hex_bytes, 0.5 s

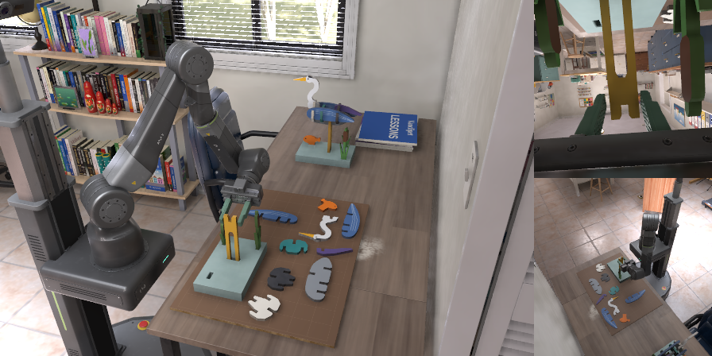R -119 782 1073, -29 31 -91, 95 0 -30, 43. Base. Camera 952, -1 52 86, 100 3 0

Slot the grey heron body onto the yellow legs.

7999716537FEA2D7FE82F800800800
